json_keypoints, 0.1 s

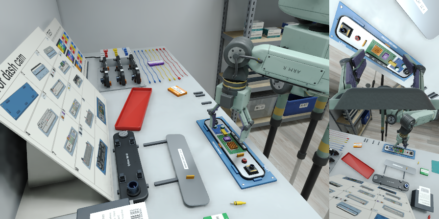R 556 150 70, 1 3 -100, 59 -81 -2, 95. Base. Camera 888 676 507, -21 -83 -52, -97 25 -2
{"arm": {"points": [554.7, 146.9, 190.4, 522.5, 196.5, 71.3, 589.7, 103.8, 69.6]}, "base": [0.0, 0.0, 0.000]}

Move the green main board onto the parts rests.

{"arm": {"points": [529.6, 151.8, 187.5, 518.7, 208.4, 67.7, 540.4, 96.0, 67.3]}, "base": [0.0, 0.1, 0.000]}
